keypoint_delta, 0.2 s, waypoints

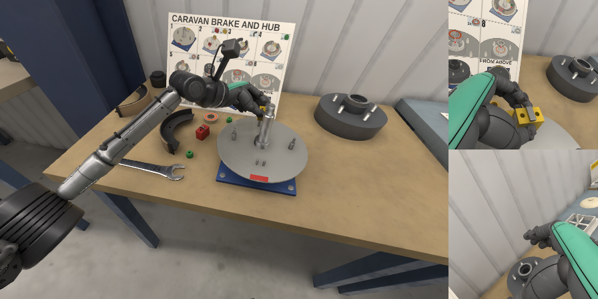R 316 -15 289, -17 50 85, 96 -13 26, 96, tips 15 -12 123, 21 106 124, 4 106 125, -13 107 122, -28 104 102. L 118 264 394, 80 58 -15, -19 0 -98, 18, tips 15 -30 124, 24 -63 125, 7 -63 125, -10 -41 57, -21 -41 52. Base. Head -8 32. Camera 380, 3 73 69, 100 -4 0

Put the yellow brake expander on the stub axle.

R500500500500500500500500500 L500501500502499515497499486t503476491i498512496m499512495r499499499l500500500
